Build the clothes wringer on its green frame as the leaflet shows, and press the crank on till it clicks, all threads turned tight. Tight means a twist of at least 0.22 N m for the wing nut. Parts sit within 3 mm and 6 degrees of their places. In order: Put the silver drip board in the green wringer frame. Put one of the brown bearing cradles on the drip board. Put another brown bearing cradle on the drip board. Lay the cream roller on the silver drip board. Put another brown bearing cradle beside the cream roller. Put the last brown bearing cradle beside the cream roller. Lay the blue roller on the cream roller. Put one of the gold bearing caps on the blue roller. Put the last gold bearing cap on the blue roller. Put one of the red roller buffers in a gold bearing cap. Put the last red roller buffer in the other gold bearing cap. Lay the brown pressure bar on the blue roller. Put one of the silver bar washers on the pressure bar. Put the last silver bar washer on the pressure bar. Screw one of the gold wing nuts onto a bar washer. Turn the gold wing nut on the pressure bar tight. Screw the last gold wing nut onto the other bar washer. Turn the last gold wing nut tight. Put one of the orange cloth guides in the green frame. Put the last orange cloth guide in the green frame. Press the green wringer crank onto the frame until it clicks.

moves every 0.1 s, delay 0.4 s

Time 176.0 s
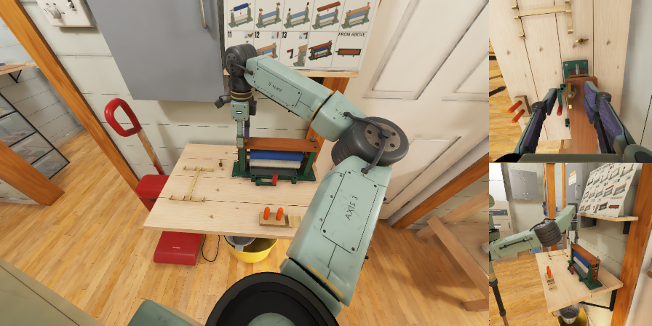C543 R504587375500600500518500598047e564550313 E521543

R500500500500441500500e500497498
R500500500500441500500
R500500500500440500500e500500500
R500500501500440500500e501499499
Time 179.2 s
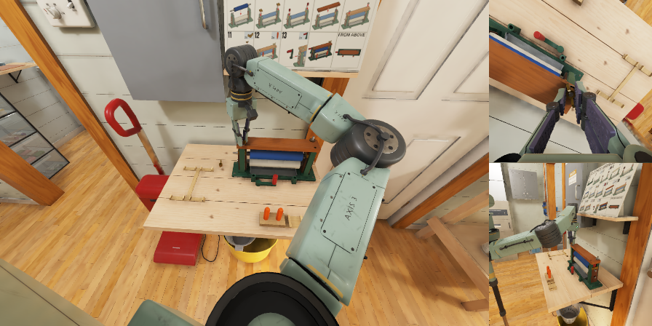C543 R504587375500600500407500464015e564552313 E521543

R500499500500559500500
R500499500500560500500
R500499500500560500500e499495498
R500499500500560500500
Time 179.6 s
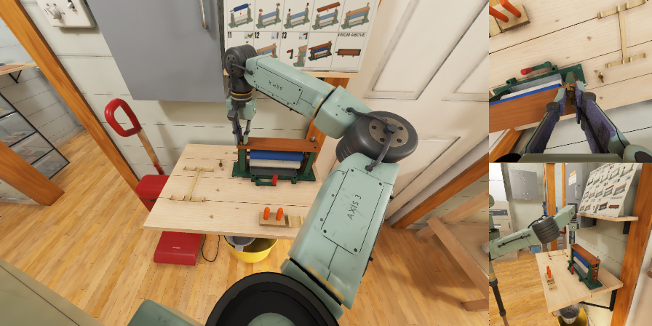C543 R504587375500600500411500546014e564547311 E521543

R500499500501559500500e501503501
R500499501501559500500
R500499501500559500500e500502501
R500499501500561500500e499499500
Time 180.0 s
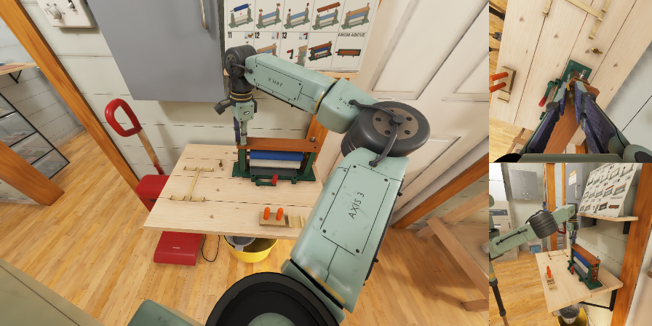C543 R504587375500600500467500595014e563542309 E521543

R500499501500559500500e500500500
R500499501501559500500e500499499
R500499501501561499500e499497499
R501499501500561500500e500500500
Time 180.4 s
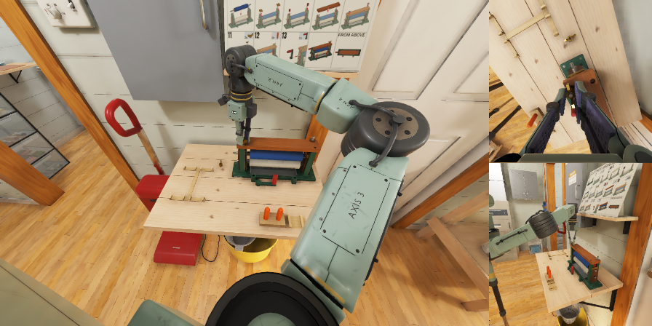C543 R504587375500600499560500580014e563542309 E521543

R501499501500559500500e500499500
R501499500500559500500e500502501
R501499500500559499500
R501499500500559500500e500500500
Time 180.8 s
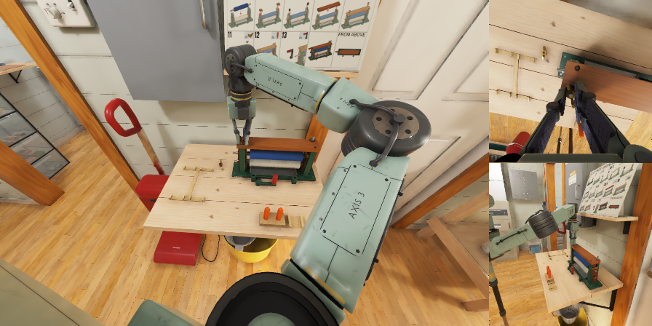C543 R503587375500600500600500506014e563541309 E521543

R501499500500560500500e500499500
R501499500500560500500e500502502
R501499500500560499500e499499500
R500499500500561500500
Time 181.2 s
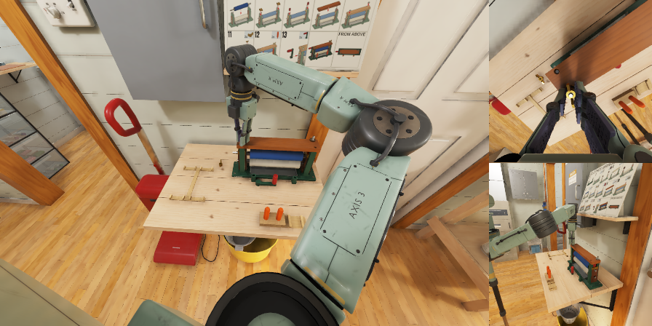C543 R503587375500600500577500436014e563541308 E521543

R500499500500547500500
R500499500500524500500
hold
hold
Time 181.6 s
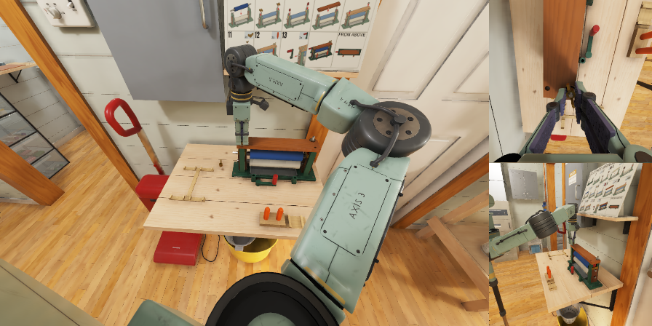C543 R504587375500600500501500400014e564541309 E521543

hold
hold
hold
R500498500
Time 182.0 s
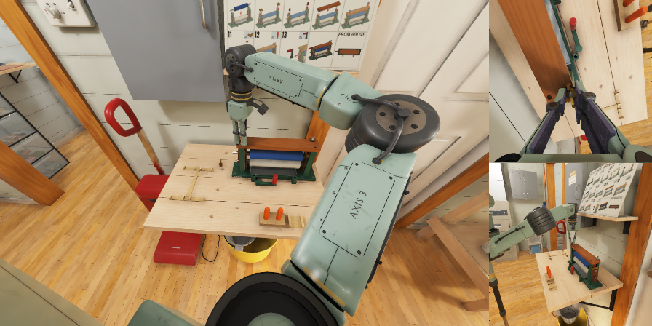C543 R504587375500600501459500409014e563538307 E521543

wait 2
R500498500500479500533
R500498500500457500500
R500499500500448500500
R500501500500447500500
R500501500500447500500e502517508
R500501500500447500500
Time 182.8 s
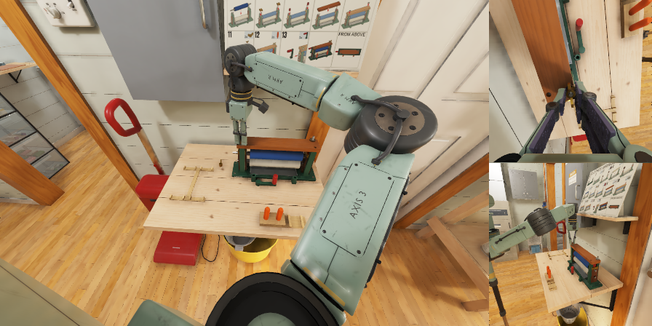C543 R504586375500600500478500402018e563539308 E521543

R500500500500447500500
R500500500500447499500
R500500500500447499500
R500501500500447500500e500501501
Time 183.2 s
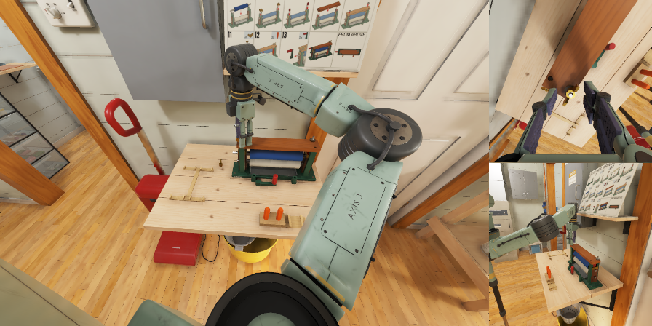C543 R504586375499600500553500415047e564545310 E521543

R500500500500447500500
R500499499500446500500
R500500500500447500500e500501500
R500501501500451500500e500494497
